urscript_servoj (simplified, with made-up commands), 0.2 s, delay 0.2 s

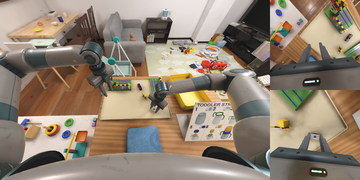R joints 73 39 -106 124 -116 75 -41, 438 -161 28, 0 1 -100, -75 -66 0, 39. L joints 86 41 -84 129 -91 94 -37, 463 159 240, 0 0 -100, 81 -58 0, 39. Torso joints 720. Camera 130 -2 697, 60 -1 -80, -2 -100 0
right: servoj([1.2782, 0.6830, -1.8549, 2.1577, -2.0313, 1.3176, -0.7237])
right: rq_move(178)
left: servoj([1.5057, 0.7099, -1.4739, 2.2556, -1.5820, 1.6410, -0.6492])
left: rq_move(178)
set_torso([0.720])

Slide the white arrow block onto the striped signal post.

right: servoj([1.3920, 0.7121, -1.7863, 2.2376, -1.8863, 1.3961, -0.5833])
right: rq_move(255)
